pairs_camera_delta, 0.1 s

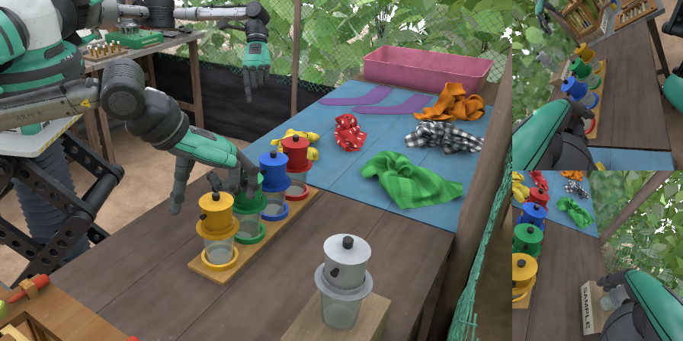R -66 42 655, 1 86 50, 91 -22 36, 96, tips 15 -12 123, 24 106 124, 7 106 126, -10 40 66, -21 39 60. L -15 -227 1235, 1 86 50, 7 -50 86, 72, tips 15 12 123, 15 -105 124, 6 -44 74, -10 -40 66, -21 -39 60. Base. Camera 649, -1 -86 -51

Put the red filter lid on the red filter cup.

done
